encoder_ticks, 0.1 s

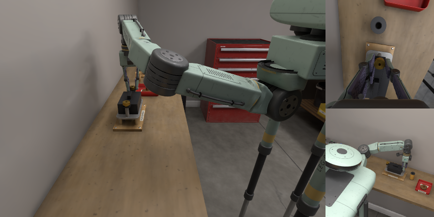R joints -19 106 77 87 -105 -103 9, 703 -244 118, 0 0 -100, -99 -15 0, 24. Torso joints 609. Base. Camera 570 534 406, 0 -89 -46, -100 0 1
1837,3250,2926,3037,848,874,2154,24,609,0,0,2048

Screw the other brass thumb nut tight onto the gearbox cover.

1840,3240,2917,3037,859,865,2481,18,610,0,0,2048
